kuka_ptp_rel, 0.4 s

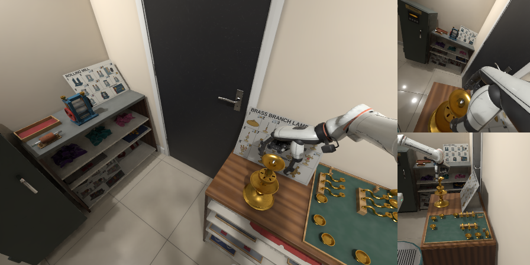R joints -3 11 104 23 76 -107, 540 181 1054, -15 9 -98, 32 95 3, 64, tips 21 8 177, 21 125 178, 9 63 97, -14 58 85, -31 57 77. Torso joints 517. Base. Camera 13 201 1591, 63 40 -67, 53 -85 0

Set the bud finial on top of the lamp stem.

PTP_REL {A1 -0.04, A2 -1.06, A3 -1.79, A4 -1.80, A5 2.52, A6 1.33}
GRIP(69.7)
SET_thumb({thumb_x 0.4, thumb_y -4.4, thumb_z 0.0})
SET_index({index_x -0.1, index_y 3.9, index_z 0.0})
SET_middle({middle_x 0.0, middle_y -1.1, middle_z 5.2})
SET_ring({ring_x 0.1, ring_y 0.1, ring_z 1.9})
SET_little({little_x 0.4, little_y -1.2, little_z 4.6})
